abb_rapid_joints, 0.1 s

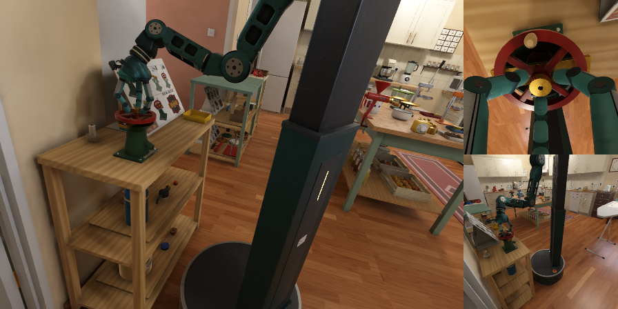R joints -37 14 95 29 -81 134, 384 295 170, -1 0 -100, -8 -100 0, 37, tips 0 -27 152, 23 14 153, -23 13 152. Torso joints 829. Base. Camera -400 632 438, 62 -66 -43, -67 -73 15
MoveAbsJ [-37.0,14.0,94.6,29.0,-81.0,134.5], vmax, fine, tool0;
g_MoveTo 36.8;
Set_thumb [0.0,-26.6,152.3];
Set_index [23.4,13.5,152.5];
Set_middle [-23.0,13.3,152.1];
Set_torso [829.0];
Set_base [0.0,0.0,0.0];

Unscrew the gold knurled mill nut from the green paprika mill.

MoveAbsJ [-41.2,10.7,99.0,12.9,-71.8,160.6], vmax, fine, tool0;
g_MoveTo 28.0;
Set_thumb [0.0,-21.8,152.8];
Set_index [18.7,10.4,152.5];
Set_middle [-19.4,11.2,152.6];
Set_base [0.1,0.0,0.0];
